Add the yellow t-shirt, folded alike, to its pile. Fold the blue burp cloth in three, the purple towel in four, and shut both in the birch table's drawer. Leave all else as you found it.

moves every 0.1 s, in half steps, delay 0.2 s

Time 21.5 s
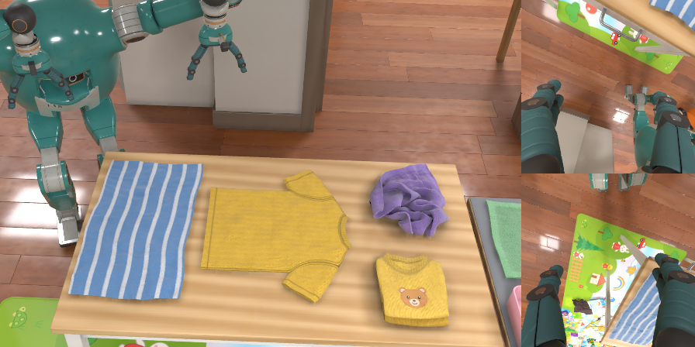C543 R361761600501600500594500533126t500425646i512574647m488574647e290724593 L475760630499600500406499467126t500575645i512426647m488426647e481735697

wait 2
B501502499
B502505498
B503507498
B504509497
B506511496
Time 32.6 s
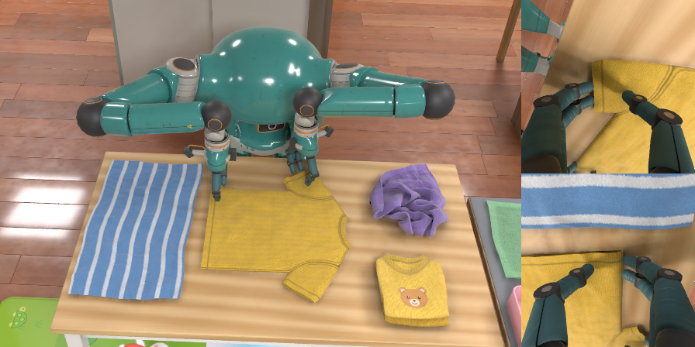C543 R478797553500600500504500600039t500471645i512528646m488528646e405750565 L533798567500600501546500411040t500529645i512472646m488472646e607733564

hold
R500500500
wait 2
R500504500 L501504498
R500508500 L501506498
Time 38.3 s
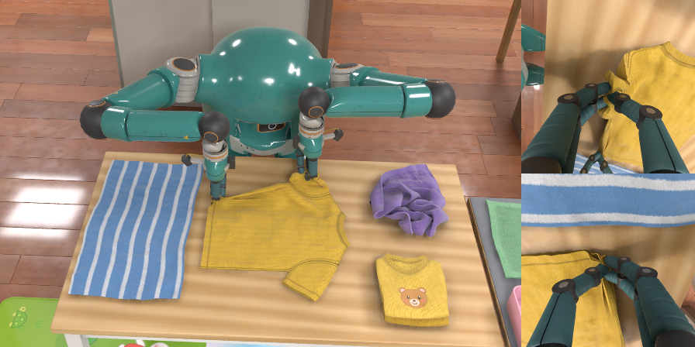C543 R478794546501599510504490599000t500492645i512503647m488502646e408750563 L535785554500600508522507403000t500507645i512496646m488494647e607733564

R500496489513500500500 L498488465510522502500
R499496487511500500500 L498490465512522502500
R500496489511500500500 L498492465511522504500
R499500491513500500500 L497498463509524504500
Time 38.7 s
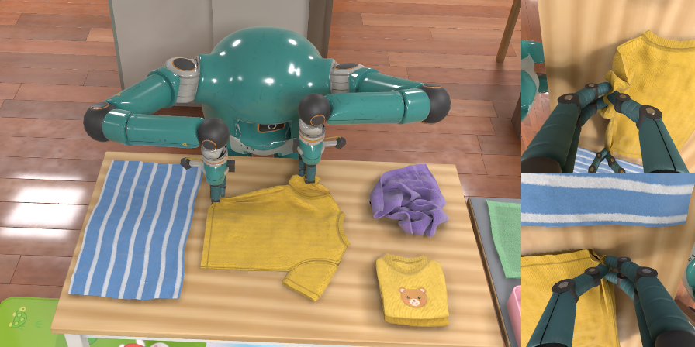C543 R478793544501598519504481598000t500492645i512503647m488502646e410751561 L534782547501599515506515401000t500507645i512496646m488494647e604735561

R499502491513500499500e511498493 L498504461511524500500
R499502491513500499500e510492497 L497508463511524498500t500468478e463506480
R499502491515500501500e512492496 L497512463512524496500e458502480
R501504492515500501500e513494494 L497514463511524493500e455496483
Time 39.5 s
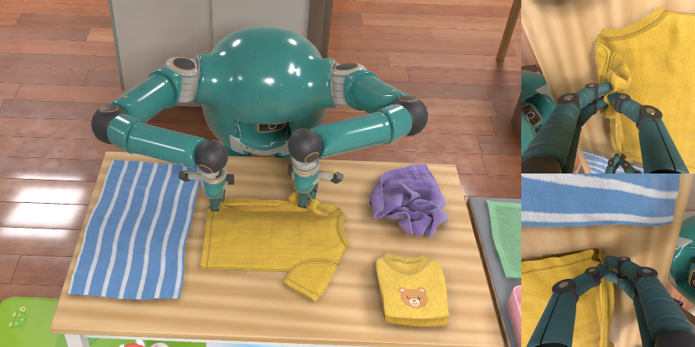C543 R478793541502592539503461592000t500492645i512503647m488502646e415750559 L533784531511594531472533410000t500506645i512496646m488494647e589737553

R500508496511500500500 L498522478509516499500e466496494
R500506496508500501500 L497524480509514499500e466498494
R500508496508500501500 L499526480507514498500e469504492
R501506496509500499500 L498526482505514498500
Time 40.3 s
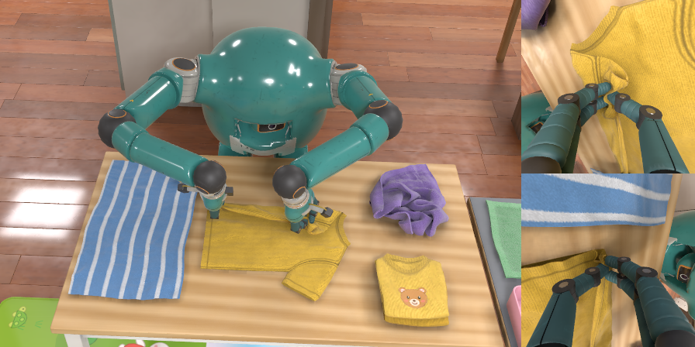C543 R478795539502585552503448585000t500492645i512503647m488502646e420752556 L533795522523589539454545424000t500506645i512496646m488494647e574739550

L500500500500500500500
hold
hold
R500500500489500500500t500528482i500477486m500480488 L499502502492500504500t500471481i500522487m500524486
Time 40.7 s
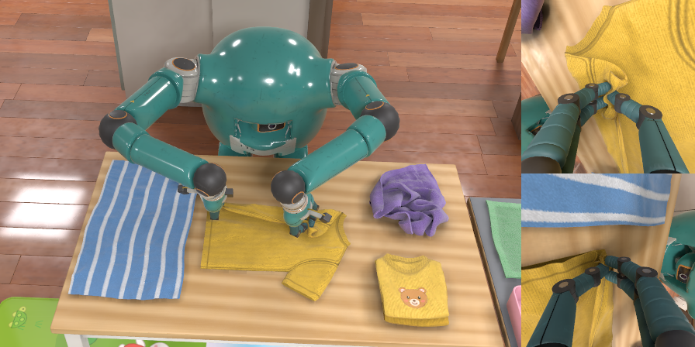C543 R478796539502585553503447585000t500492645i512503647m488502646e420753556 L533796521523589539452546425000t500506645i512496646m488494647e573739550

R499500502480500501500t500511492i500494494m500496495 L499502502486500508500t500488492i500506495m500508494
R499498502477500500500t500489499i500515499m500517500 L502500501483500511500t500512499i500485500m500487499
R500500500477500500500t500479501i500524500m500525501 L500502500481500510500t500522501i500476501m500478500
R500500500476500502500t500475503i500525501m500528502 L501502498481500510500t500526501i500474500m500476500
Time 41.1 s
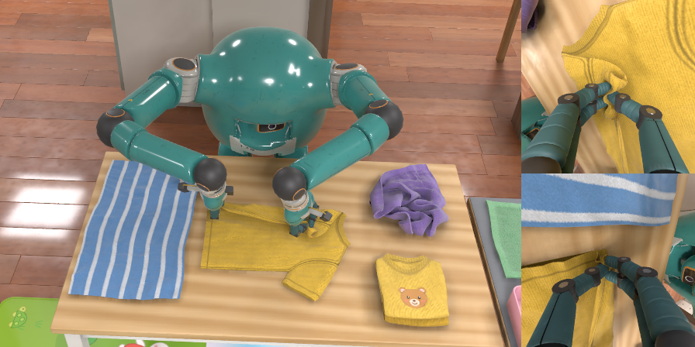C543 R478796539502589546504454589000t500492644i512504647m488502645e418751557 L532796521521591534451540423000t500506645i512496646m488494647e576738550

R500500500474500501500t500484502i500517501m500517501 L498500499483500511500t500517501i500483500m500484500
R500500500472500500500t500494500i500506500m500507500e479482516 L499502497481500512500t500506500i500494500m500494500
R499502502472500500500 L499504497478500513500
R500502500472500500500t500501500m500499500 L499504497478500513500
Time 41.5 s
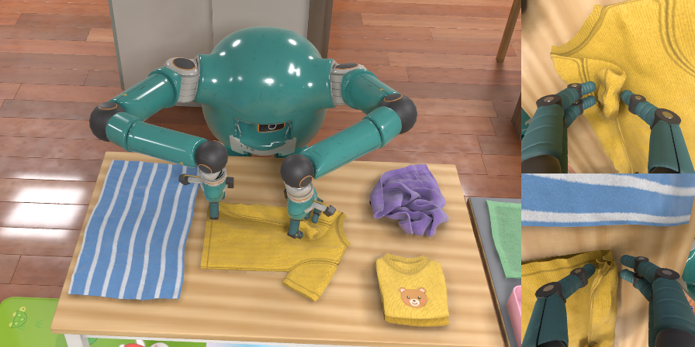C543 R478796539501596529504471596039t500471646i512528647m488528646e413749560 L532797521514597521448525418040t500529645i512472646m488473646e584735553

R501502498472500500500 L498504495480500514500
R501502498478500500500 L496502494485500511500
R500502496485500501500 L495502492488500508500
R499502491491500501500 L493502489
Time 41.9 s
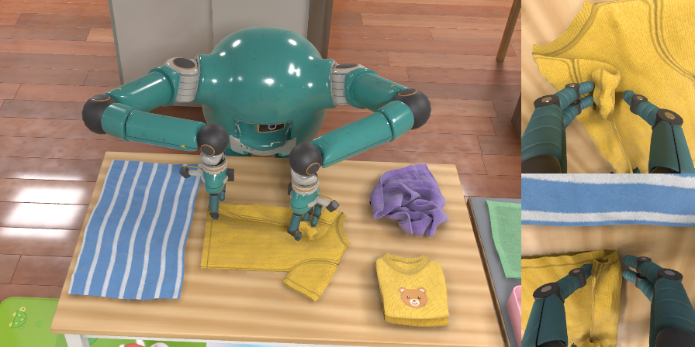C543 R478797538501600507504493600041t500471645i512529647m488528646e409746563 L532798520504600505447506416041t500530645i512472647m488472646e593734556

R499502487 L492502486
R498502482 L489502483
R500502478 L488500481
R499500474e508496495 L487500478e477496493
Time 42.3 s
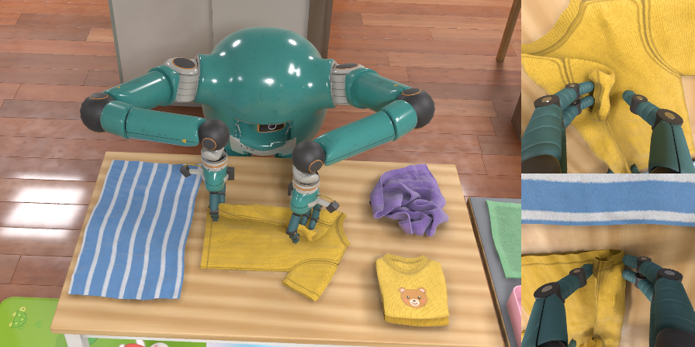C543 R478797536500600499504501600040t500471645i512529647m488528646e409746564 L530798517500600500447500415041t500530645i512472647m488472646e594734556

R500500472 L485500477
R500500472 L485500477
R498502471 L487502478
R497500473 L487500478
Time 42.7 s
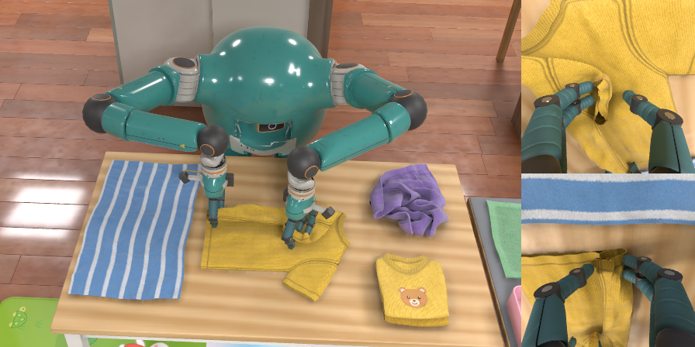C543 R478797531500600500504500600040t500471645i512529647m488528646e410745563 L527798513500600500447500415041t500530645i512472647m488472646e589734555

R498500476 L486498482
R500496478 L487494482
R501490481 L489488483
R501480481 L491480484
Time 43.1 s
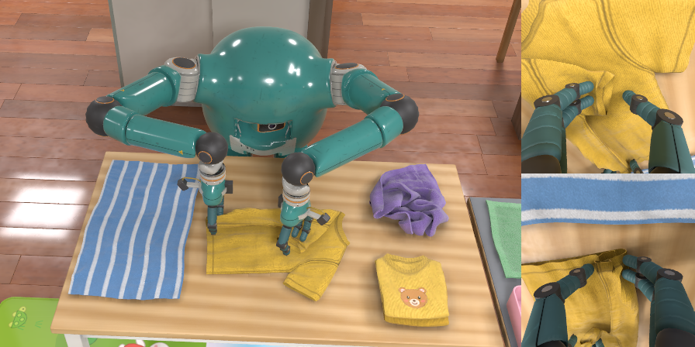C543 R477797525500600500504500600040t500471645i512529647m488528646e412747561 L524798508500600500447500415041t500530645i512472647m488472646e584736553

R499474480 L490474486
R498470482 L490470486
R499470485 L492468486
R502480490 L495480492
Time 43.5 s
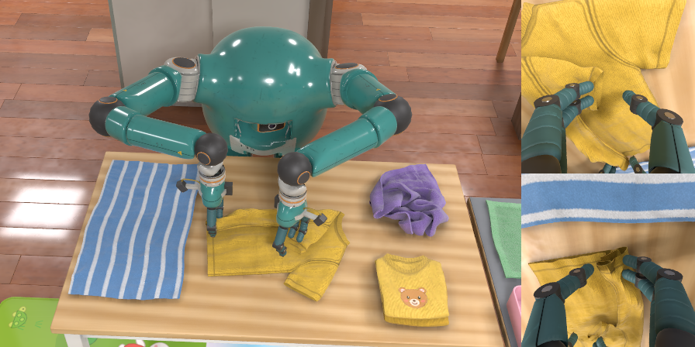C543 R477793521500600500504500600040t500471645i512529647m488528646e415746560 L522794504500600500447500415041t500530645i512472647m488472646e579735552

hold
L500500500
hold
R499500497t500502500i500497500m500498500 L501500496t500498500i500502500m500502500
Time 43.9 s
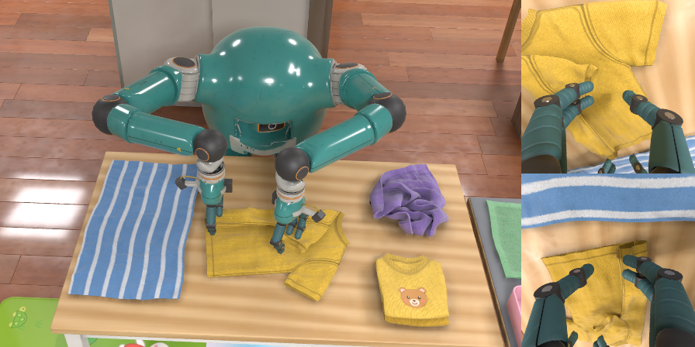C543 R477789518500600500504500600040t500471645i512529647m488528646e416744560 L521790502500600500447500415041t500530645i512472647m488472646e577734552

R500502477500498500500t500505499m500497500e515494495 L509500482t500495499i500504499m500503499
R504502455500494500500t500502500i500498500m500498500 L516502463t500498500i500502500m500502500
R507502447500494500500t500505499i500496499m500496499 L519504456t500494499i500505499m500505499
R504502448500494500500t500499500i500499500m500500501 L520504458t500501500i500499500m500499500
R503504452i500500501 L516502463i500499500m500500501
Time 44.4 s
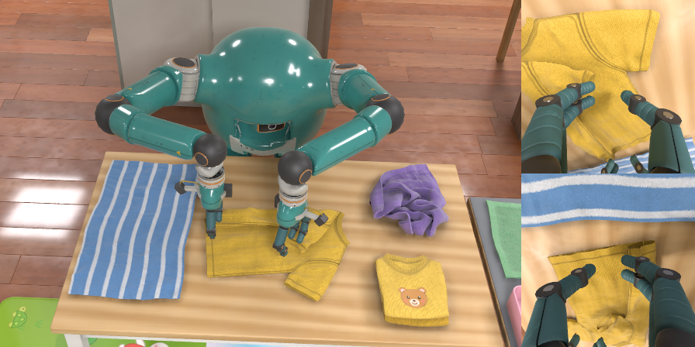C543 R477789513500600500502500600035t500474645i512526646m488526646e419744559 L522790498500600500447500415036t500526645i512474646m488474646e575735551

R505504457499496502500i500501501m500501501 L515502465t500502501
R504504461497496501500i500501500 L514506469
R504504465498496499500 L513506471
R502506471500496500500 L511506476
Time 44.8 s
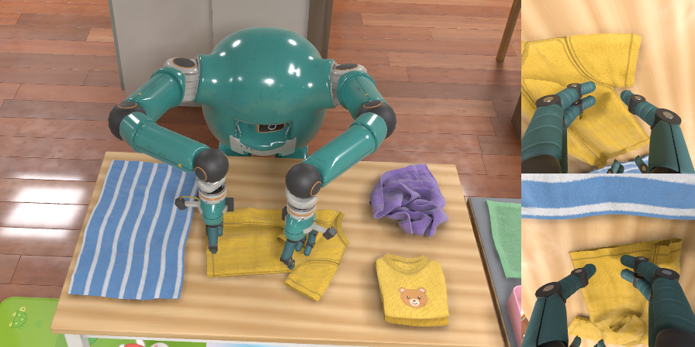C543 R478790503500600501498499600035t500474645i512526647m488526647e428746555 L526791490500600500447500415036t500527645i512474646m488474647e571739549

R502506477 L509506482
R502508484498498499500 L508508486
R501508485498498499500 L505508487
R501510485500498500500 L505510487
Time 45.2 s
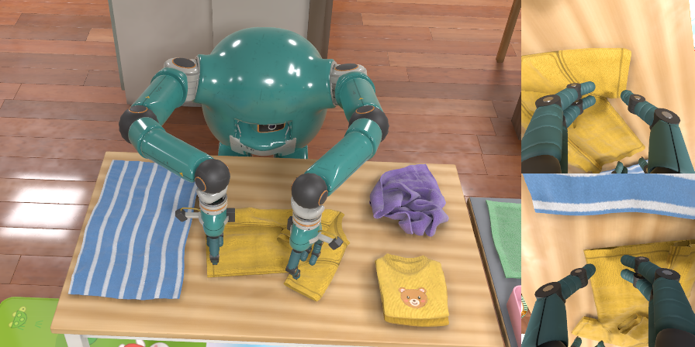C543 R479791496500600501496499600035t500473645i512526646m488526647e433747553 L529792485500600500447500415036t500527646i512474646m488474647e567741548

R502512488 L506512489
R502514490 L505514491
R501514492500498500500 L503516493
R500516496 L502516494
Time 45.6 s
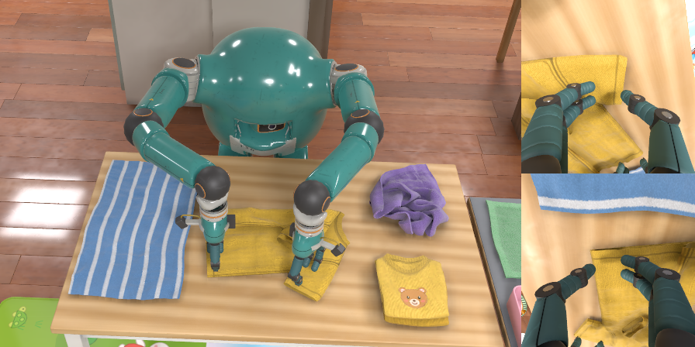C543 R479793493500600500494500600035t500473645i512526646m488526647e436748553 L530794482500600500447500415036t500527646i512474646m488474647e565744548

R499516497 L501516496
L501510498
hold
R500500500
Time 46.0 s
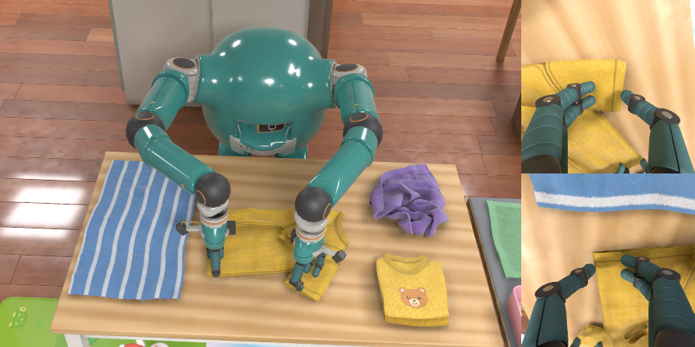C543 R479797492500600500493500600035t500473645i512526646m488526647e437750552 L531798481500600500447500415036t500527646i512474646m488474647e564746547

hold
hold
R500504500502500501500 L500504500503500499500
R500510500504500500500 L500508500505500498500
R501512498504500500500 L500512500505500498500
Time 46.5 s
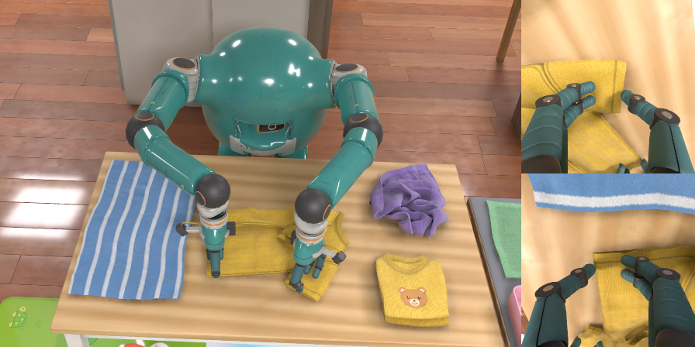C543 R479797492500600500493500600035t500473645i512526646m488526647e436750552 L531798481500600500447500415036t500527646i512474646m488474647e564746547

R501510498504500500500 L500512500503500497500
R500506500 L500508500503500497500
R500506500502500501500
Rt500500501
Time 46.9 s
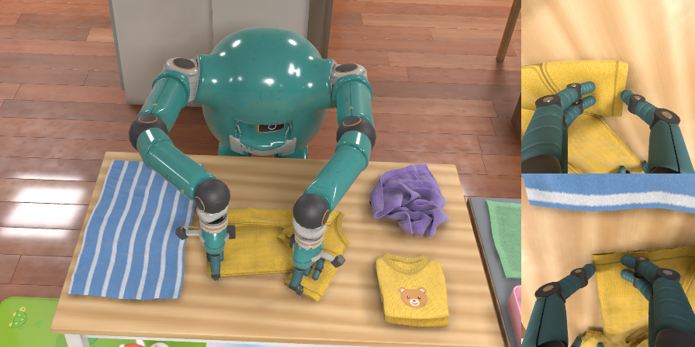C543 R479799492500600504493496600035t500473645i512526646m488526647e438752551 L531800481502600503447504416036t500527646i512474646m488474647e560748547

hold
Rm500501500 Lt500501500
hold
hold
Rt500499501 L499502497
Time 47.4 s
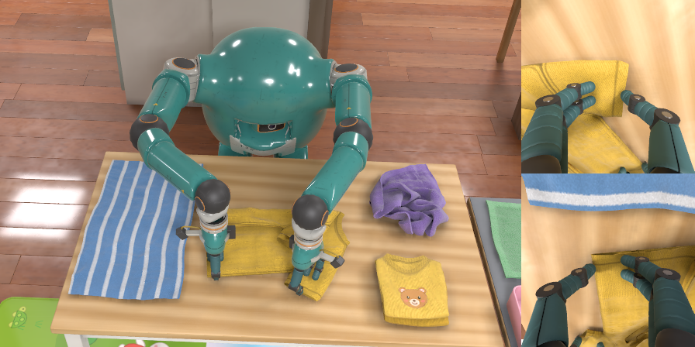C543 R479798492500600504493496600035t500473645i512526646m488526647e439752551 L531801481503600504447505416036t500527646i512474646m488474647e559749547

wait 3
Rt500498500 L501504498
L501506498
hold
Lt500501500
hold
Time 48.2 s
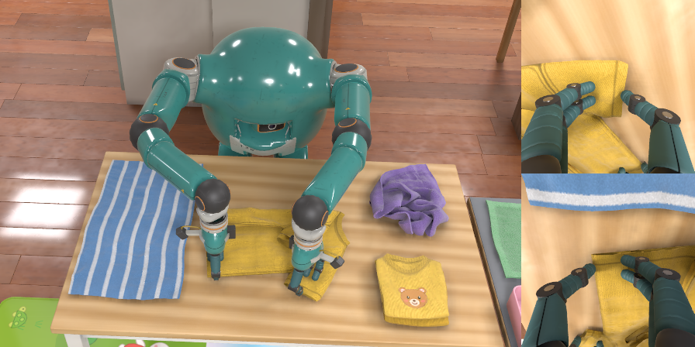C543 R479798492500600504494496600035t500473645i512526646m488526647e439752551 L531801480502600504447504416036t500527645i512474646m488474647e558749547

hold
R499506502t500504500i500496500m500495500e497496501 L503504503t500496500i500504500m500506499
R500506506e490496505 L504504506
R499506508t500505500i500496500m500495500e488500504 L504506506i500504500m500505500
R499506508t500505500i500496500m500495500e490500503 L506504507t500496500i500504500m500504500
R499506508t500505500i500496500m500495500 L506504507t500496500i500504500m500504500
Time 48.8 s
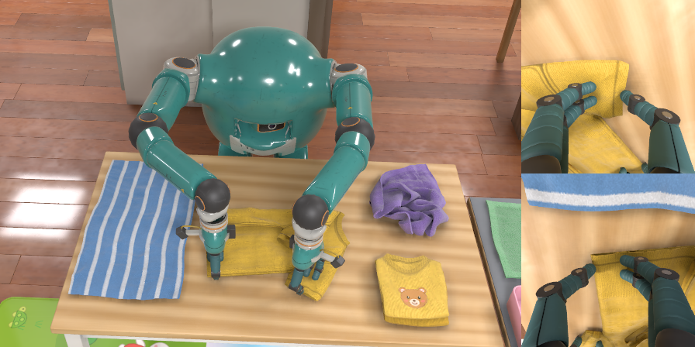C543 R479799493500600504494496600032t500475645i512524646m488523647e438751552 L531801481502600504447504416031t500525645i512476646m488478646e560748547

R499506508t500505500i500496500m500495500 L504504506t500496500i500504500m500504500
R499506508t500505500i500496500m500495500 L504504506t500496500i500504500m500504500
R500506506t500505500i500496500m500496500 L504504506t500496500i500504500m500504500
R500506506t500505500m500496500 Lt500496500m500504500
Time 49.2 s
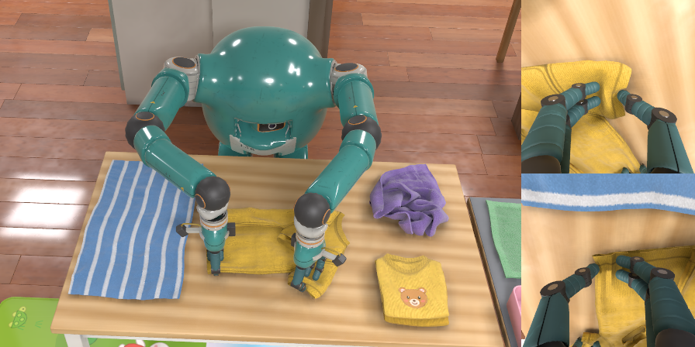C543 R479799494500600504494496600021t500479645i512519646m488518646e436750552 L532801482502600504447504416023t500521645i512481646m488482646e564747547

R500506506t500505500i500497501m500496500 L503504503t500496501i500504501m500504501
Rt500505500i500497501m500496500 L503504503t500496501m500504501
R499506502t500505500i500497500m500496500 Lt500496500i500504500m500504500
R499506502t500505500i500496500m500496500 L502506501t500494500i500505500m500505500
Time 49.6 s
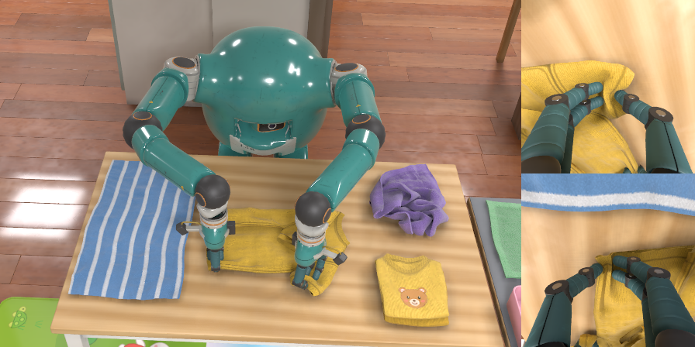C543 R479799495500600504493496600012t500484645i512514646m488513646e435750552 L532801483502600504447504416015t500517645i512485646m488487646e566746547

Rt500505500i500495500m500496500 Lt500494500i500505500m500506500
Rt500505500m500496500 Li500505500
Rt500505500i500496500m500496500 Lt500494500i500505500m500505500
Rt500505500i500496500m500496500 Lt500494500i500505500m500506500
